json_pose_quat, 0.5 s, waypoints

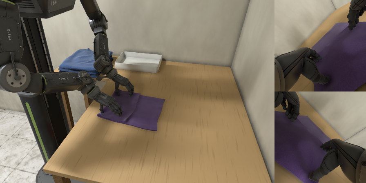R 318 -73 22, 14 0 -99, 99 1 14, 81, tips 14 -6 103, 18 89 104, 3 89 105, -10 90 102, -23 87 86. L 337 87 22, 15 0 -99, -99 6 -15, 54, tips 12 -6 105, 18 -73 105, 3 -73 105, -11 -74 103, -23 -74 92. Base. Camera 610 -766 612, -19 82 -54, 97 23 0
{"right": {"position": [0.318, -0.073, 0.022], "rotation": [0.048, 0.702, 0.709, 0.049], "gripper": 0.081, "thumb": [0.014, -0.006, 0.103], "index": [0.018, 0.089, 0.104], "middle": [0.003, 0.089, 0.105], "ring": [-0.010, 0.090, 0.102], "little": [-0.023, 0.087, 0.086]}, "left": {"position": [0.337, 0.087, 0.022], "rotation": [0.054, -0.683, 0.727, -0.053], "gripper": 0.054, "thumb": [0.012, -0.006, 0.105], "index": [0.018, -0.073, 0.105], "middle": [0.003, -0.073, 0.105], "ring": [-0.011, -0.074, 0.103], "little": [-0.023, -0.074, 0.092]}, "base": [0.000, 0.000, 0.000]}

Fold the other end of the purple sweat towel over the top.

{"right": {"position": [0.320, -0.073, 0.032], "rotation": [0.049, 0.705, 0.706, 0.047], "thumb": [0.013, -0.009, 0.104], "ring": [-0.010, 0.090, 0.103], "little": [-0.024, 0.088, 0.085]}, "left": {"position": [0.338, 0.088, 0.031], "rotation": [0.044, -0.683, 0.727, -0.047], "gripper": 0.058, "thumb": [0.013, -0.002, 0.104]}, "base": [0.000, 0.000, -0.001]}
